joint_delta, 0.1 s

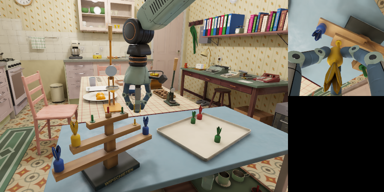R joints -27 29 85 -6 55 -77, 494 252 967, 5 0 -100, -30 95 -1, 19, tips 0 -19 146, 14 8 145, -15 9 146. Torso joints 252. Base. Camera -51 395 1177, 92 -28 -29, -29 -96 2

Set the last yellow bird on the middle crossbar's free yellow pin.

R495524479502510503485t500513494i485491492m517489490
